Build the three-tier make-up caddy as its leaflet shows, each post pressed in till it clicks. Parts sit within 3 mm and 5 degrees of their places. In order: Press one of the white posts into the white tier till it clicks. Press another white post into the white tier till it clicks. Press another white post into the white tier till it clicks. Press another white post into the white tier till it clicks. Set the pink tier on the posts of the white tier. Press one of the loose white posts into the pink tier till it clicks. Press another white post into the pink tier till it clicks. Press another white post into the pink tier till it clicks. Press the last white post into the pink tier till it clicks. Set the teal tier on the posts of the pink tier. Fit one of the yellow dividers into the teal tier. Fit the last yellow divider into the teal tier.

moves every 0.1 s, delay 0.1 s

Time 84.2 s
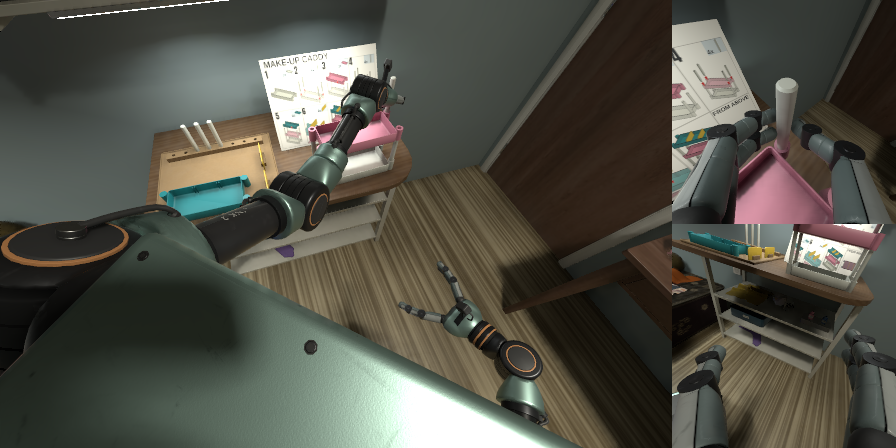C559 R560658300445535576573477564126t500425646i512574647m488574647e562621183 L542610437539550578589500455014t500516646i512486647m488485646e483592321

L499498499t500509500i500490500m500492500
Lt500507500
L499498499
hold
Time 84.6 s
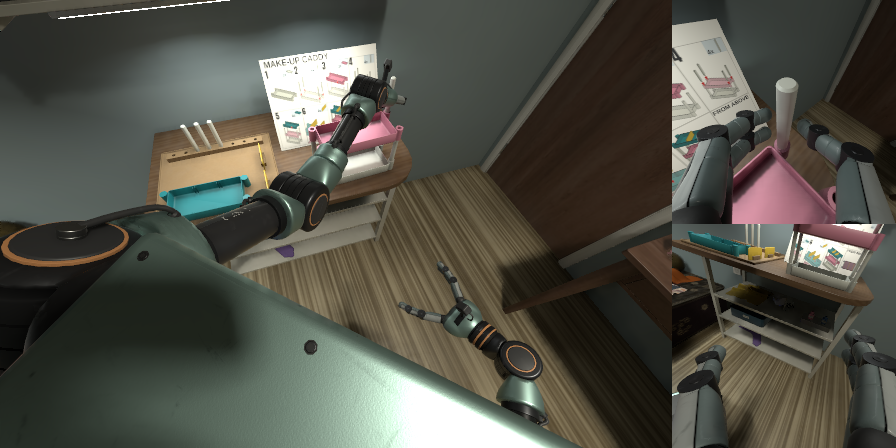C559 R560658300445535576573477564126t500425646i512574647m488574647e562621183 L542610437539550578589500455029t500524646i512478647m488478646e483592321

hold
L498498499
hold
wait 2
L497494493
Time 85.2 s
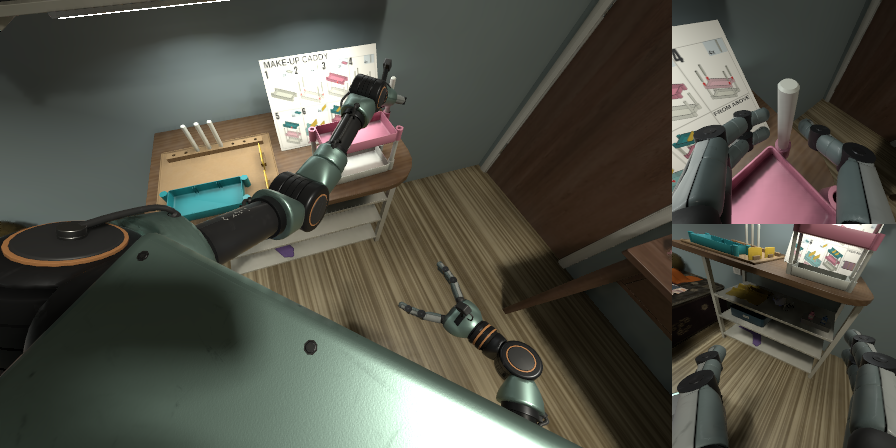C559 R560658300445535576573477564126t500425646i512574647m488574647e562621183 L542609437539549578589500455031t500525646i512476647m488477646e483593321

L493488487
L486484482
L478485481500498500500t500499500i500501500
L464494488500493500500t500496499i500504499m500502500
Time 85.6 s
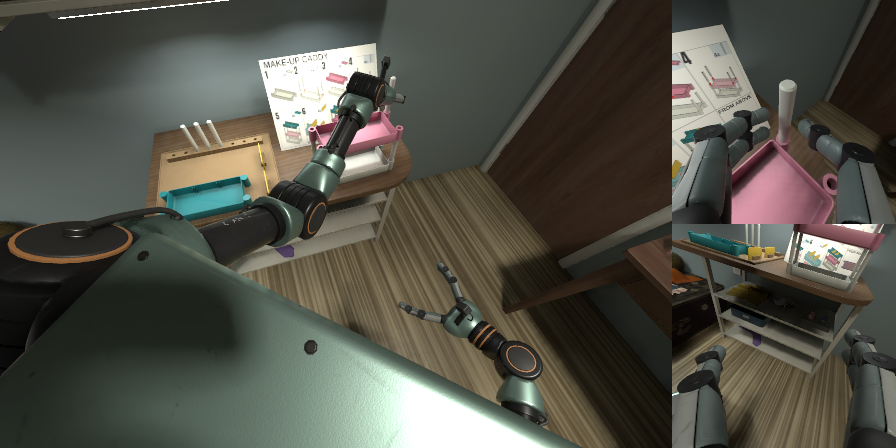C559 R560658300445535576573477564126t500425646i512574647m488574647e562621183 L539605432539549578589500455031t500525646i512476647m488477646e481597318

L453504498500489500500t500499500i500502500
L447510504500487500500t500496499i500503499m500502500
L446512506501487500500t500501500i500499500m500500501
L445512505501487500500i500499500
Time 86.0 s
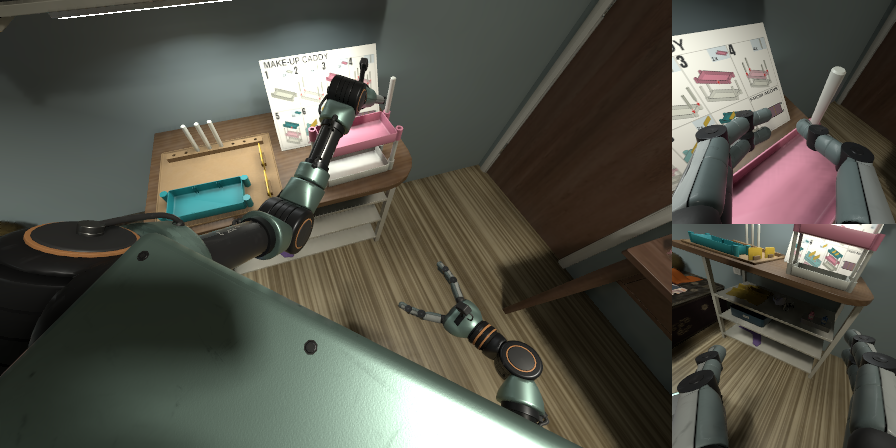C559 R560658300445535576573477564126t500425646i512574647m488574647e562621183 L522606430528549582594500467027t500522645i512479647m488478646e473605315

L445512503500486500500
L445512502500486500500
L447513502501487500500m500500499
L446513502501486500500
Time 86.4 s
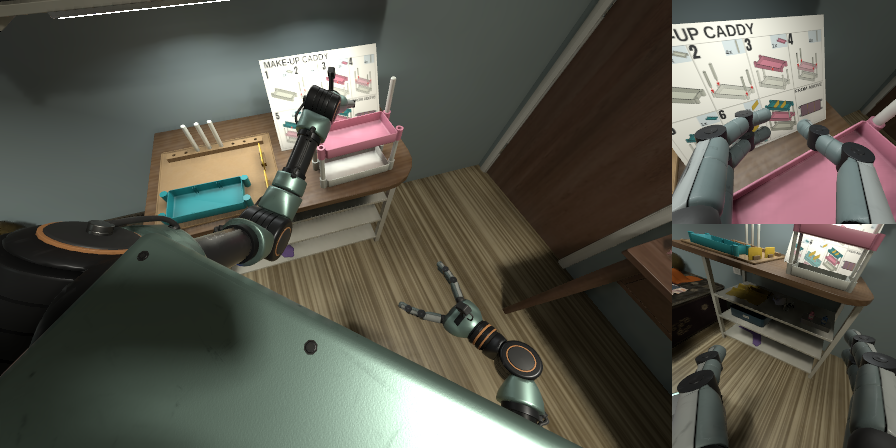C559 R560658300445535576573477564126t500425646i512574647m488574647e562621183 L498611432512549586599500486028t500523645i512478646m488478647e462610313

L446513501501486500500
L447513500500486500500
L447513500500487500500
L446513500501487500500
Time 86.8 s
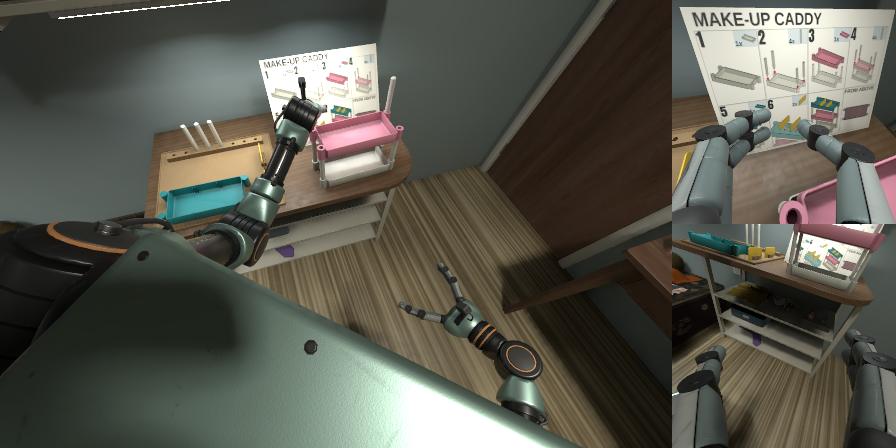C559 R560658300445535576573477564126t500425646i512574647m488574647e563621183 L476617433495548587600500506028t500523645i512478646m488478646e450612311

L447514499501486501500
L447514498500486501500
L447513498500487500500
L447514498501487500500
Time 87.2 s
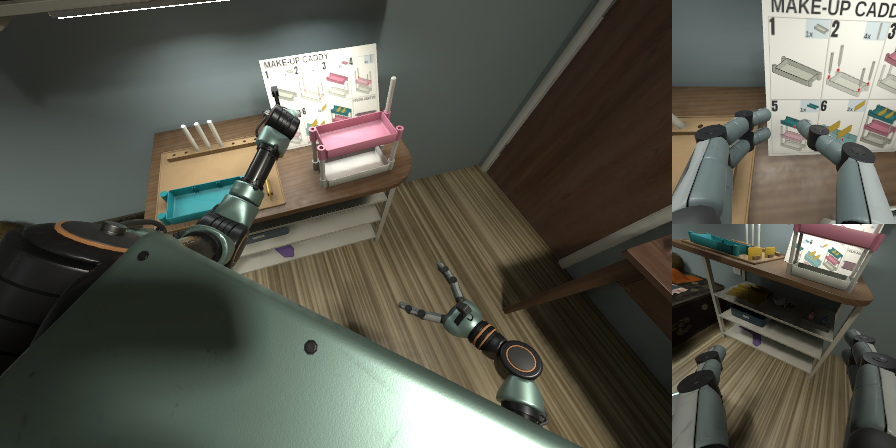C559 R560658300445535576573477564126t500425646i512574647m488574647e563621183 L453624433478548585597500525028t500523645i512478646m488478646e439612310

L448515498501487500500
L448516498501487501500
L447516498501487501500
L447517498500488501500
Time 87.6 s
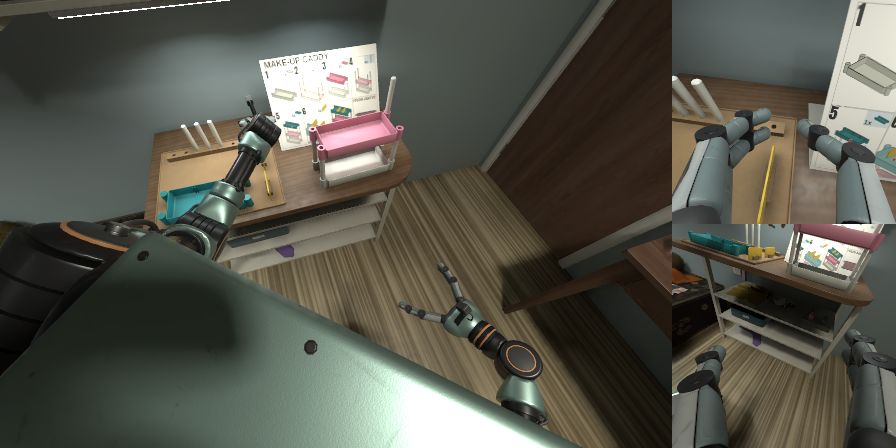C559 R560658300445535576573477564126t500425646i512574647m488574647e563621183 L430630432463547580591500542028t500523645i512478646m488478646e429610309

L447517497500488500500
L449516497501489500500
L453514496501490501500
L466510496500493501500
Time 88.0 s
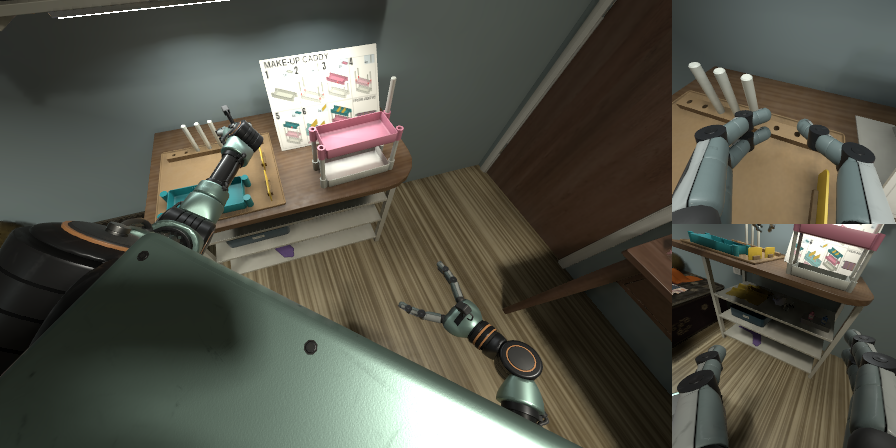C559 R560658300445535576573477564126t500425646i512574647m488574647e563621183 L407638431449546573582500557028t500523645i512478646m488478646e423607310

L477506496500495500500
L489502497
hold
hold
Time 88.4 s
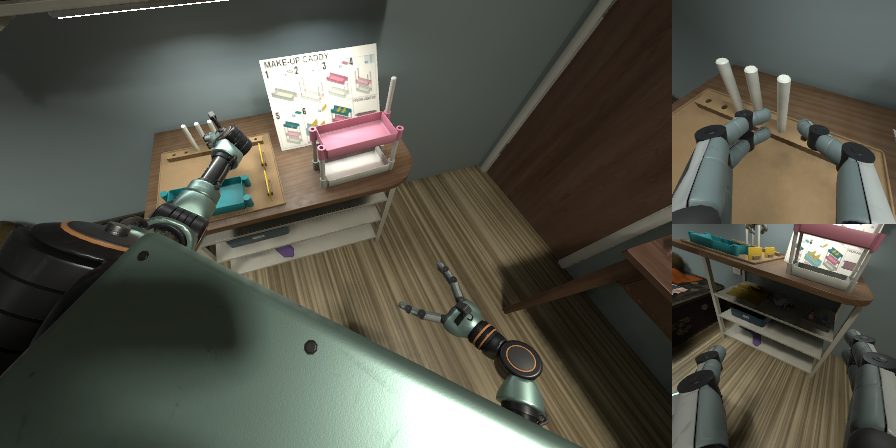C559 R560658300445535576573477564126t500425646i512574647m488574647e563621183 L397642430444546569578500563028t500523645i512478646m488478646e421605311

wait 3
L501498499
hold
L501499499
L501499499
hold
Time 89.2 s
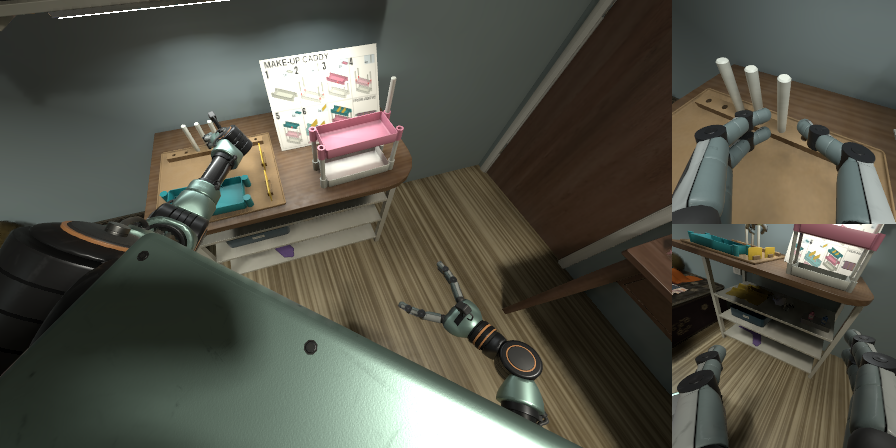C559 R560658300445535576573477564126t500425646i512574647m488574647e563621183 L397642430444546569578500563028t500523645i512478646m488478646e421605311

L500499500
L496502503
L492505508500499501500
L489507512
L488509514t500497500i500504500m500503500
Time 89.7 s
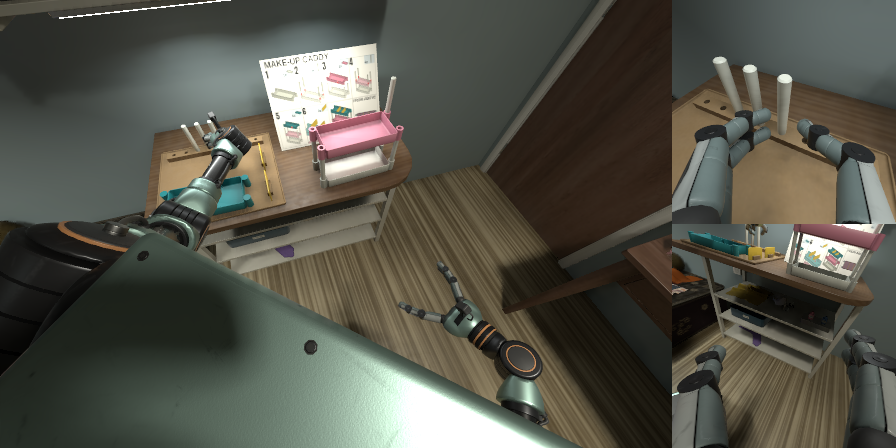C559 R560658300445535576573477564126t500425646i512574647m488574647e563621184 L395643432443545569577500564028t500523645i512478646m488478646e423604313

L489508512t500496500m500504500
L492506509t500496500i500505500
L495502505t500496500i500505500m500504500
Lt500496500i500505500m500504500
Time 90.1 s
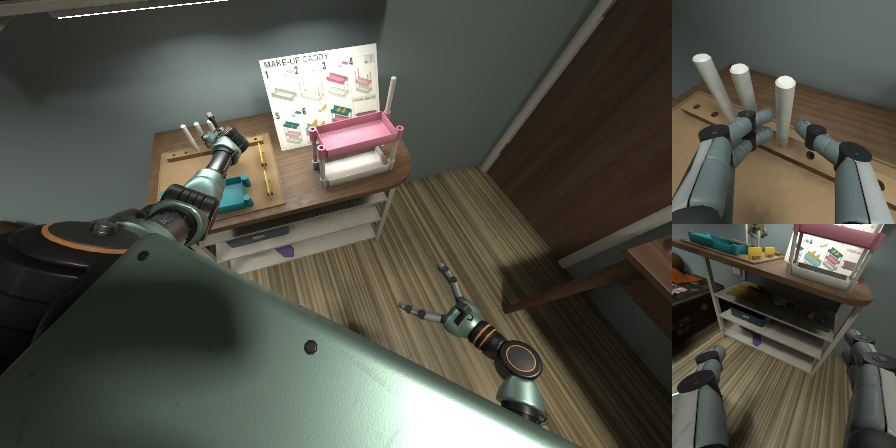C559 R560658300445535576573477564126t500425646i512574647m488574647e563621183 L390647437443545568577501564022t500520645i512482646m488481646e427600320

Lt500496500i500505500m500504500
Lt500496500i500505500m500504500
Lt500496500i500505500m500504500
Lt500501500i500500499m500504500
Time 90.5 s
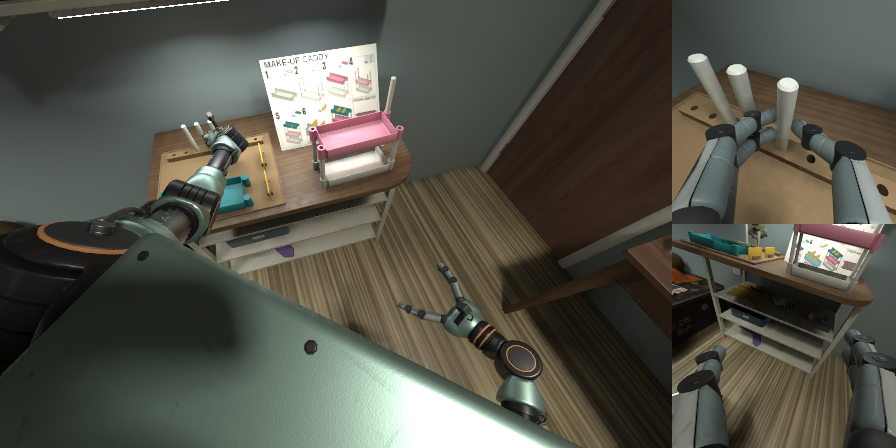C559 R560658300445535576573477564126t500425646i512574647m488574647e563621183 L390647438443545568577501564013t500516645i512486647m488485646e428599321

Lt500497499i500503499m500501500
Lt500492497i500506498m500504498
Lt500487495i500509497m500506497
L501492499m500508497
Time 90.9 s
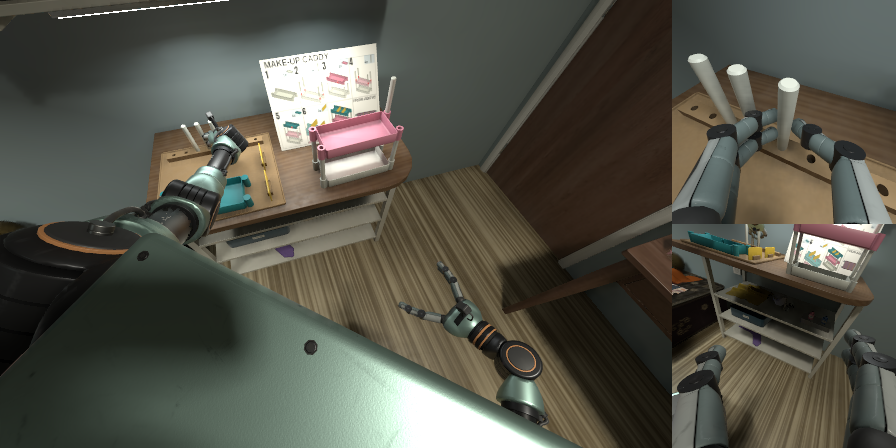C559 R560658300445535576573477564126t500425646i512574647m488574647e563621183 L390647438443545568577501564012t500515645i512487647m488486647e428599321

L501484499i500510496
L504477499501501500500m500509497
L511475499501502499500
L526475499500506500500
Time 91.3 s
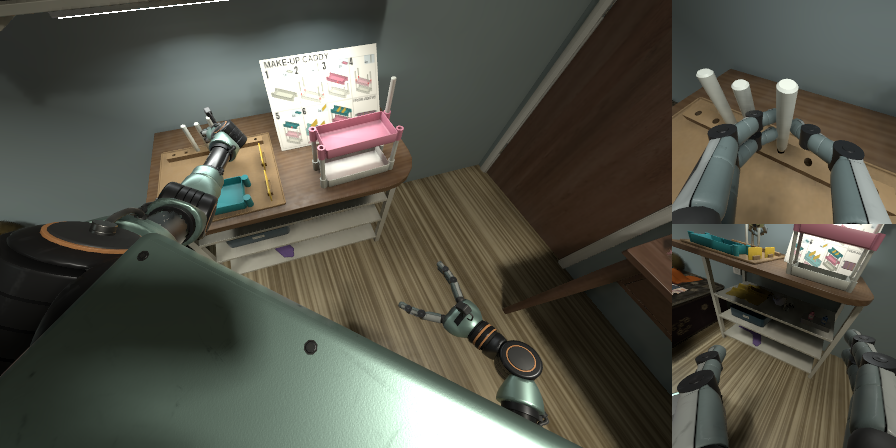C559 R560658300445535576573477564126t500425646i512574647m488574647e563621183 L391642438443545569577500563010t500514645i512488646m488486646e425600319

L540477500500510500500
L550479500500513500500
L552480500500514500500
L551481498500514500500
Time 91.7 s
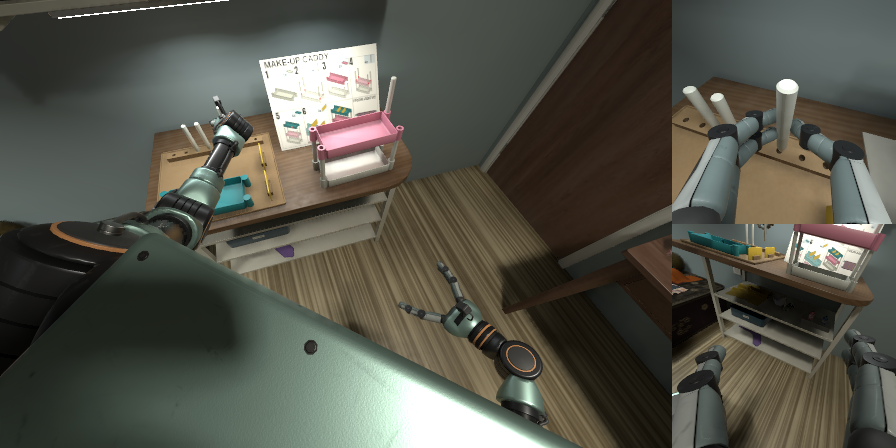C559 R560658300445535576573477564126t500425646i512574647m488574647e563621183 L406633438453545576585500553010t500514645i512488646m488487646e424603315

L552480497500515500500
L551479497500515500500
L551479496500515500500
L550478496501516500500
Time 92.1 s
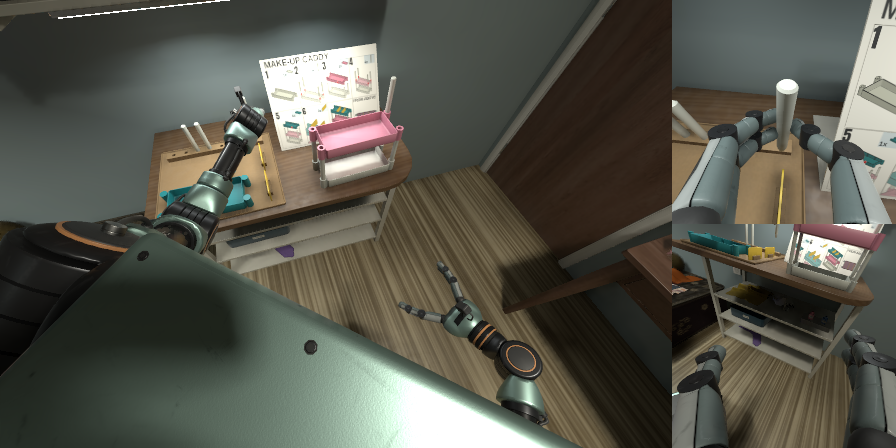C559 R560658300445535576573477564126t500425646i512574647m488574647e563621183 L428625438470546584594500534010t500514645i512488646m488487646e426606313

L550478495501516500500
L551478494500517500500
L550478493500516500500
L550478492500517499500
